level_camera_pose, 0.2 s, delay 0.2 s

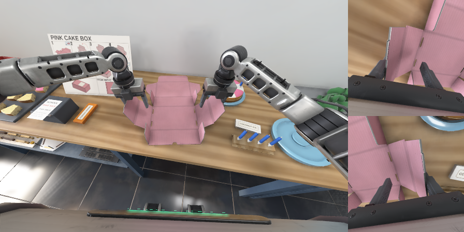R 162 384 363, -10 99 0, 99 10 2, 70. L -162 386 361, 10 99 1, 99 -10 1, 70. Base. Head 2 52. Camera 477, 0 79 62, 100 0 0
R540596341490599500599510502070 L460597340510599501599490501070 B500500500 E500500

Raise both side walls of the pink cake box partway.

R542582333493599509600507501058 L458583347507600501600493501062
